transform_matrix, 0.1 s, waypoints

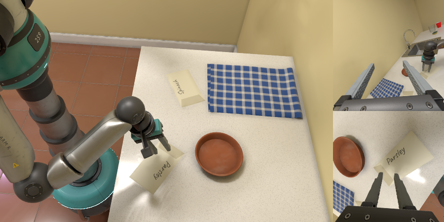R 410 -138 46, 31 6 -95, -93 -18 -32, 31. L 343 200 394, 71 -70 -7, -67 -63 -40, 80. Camera 448 -529 829, -4 56 -83, 100 9 1
right matrix: 0.190 -0.930 0.314 0.410 -0.982 -0.180 0.060 -0.138 0.001 -0.319 -0.948 0.046; gripper: 0.031
left matrix: -0.234 -0.667 0.707 0.343 -0.326 -0.632 -0.703 0.200 0.916 -0.395 -0.070 0.394; gripper: 0.080

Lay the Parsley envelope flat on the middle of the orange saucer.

right matrix: 0.193 -0.929 0.317 0.410 -0.981 -0.185 0.056 -0.138 0.006 -0.322 -0.947 0.047
